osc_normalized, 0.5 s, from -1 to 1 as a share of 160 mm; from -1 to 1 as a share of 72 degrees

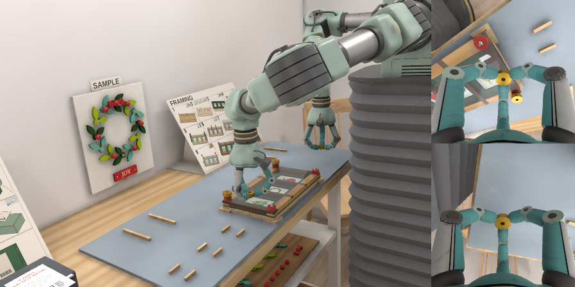R 325 -11 68, 1 0 -100, 98 -19 1, 21, tips 0 -19 132, 16 9 132, -15 9 132. L 348 420 69, 0 0 -100, -1 100 0, 21, tips 0 19 132, 16 -8 132, -15 -8 132. Base. Camera -157 1192 492, 59 -76 -28, -80 -59 -9

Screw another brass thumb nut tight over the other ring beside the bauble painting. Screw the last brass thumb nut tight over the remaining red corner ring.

[-0.001, -0.001, 0.003, 0.004, 0.001, 0.000, 0.92, 0.000, 0.000, 0.000, 0.000, 0.000, 0.000, -0.006, -0.004, -0.002, -0.001, -0.006, 0.003, 0.002, 0.000, 0.000, 0.92, 0.000, 0.000, 0.000, 0.000, 0.000, 0.000, 0.000, 0.000, 0.000, -0.080, 0.390, 0.000]
